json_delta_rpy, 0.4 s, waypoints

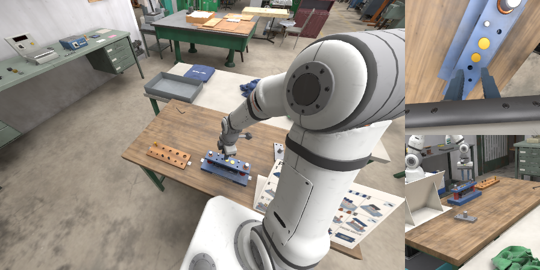R 359 225 157, -2 -1 -100, -81 -58 2, 28. Base. Camera -9 181 767, 56 26 -78, 42 -91 0

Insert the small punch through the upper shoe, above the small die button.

{"arm": {"position": {"x": -14.4, "y": 143.4, "z": 0.1}, "rotation": {"roll": 0.1, "pitch": -0.1, "yaw": 18.8}, "grip": 0.30}, "base": {"forward": 0.1, "left": 0.0, "turn_left": 0.0}}
